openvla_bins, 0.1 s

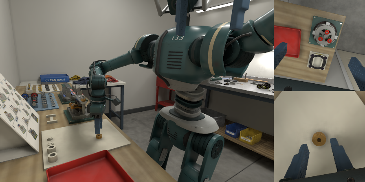R -170 167 717, -4 97 23, 2 23 -97, 39. L 128 -123 306, -3 97 23, 51 21 -83, 110. Base. Camera 379, 3 -97 -23

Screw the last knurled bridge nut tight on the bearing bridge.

128 131 129 127 124 127 90 128 128 128 128 128 128 255 128 128 128
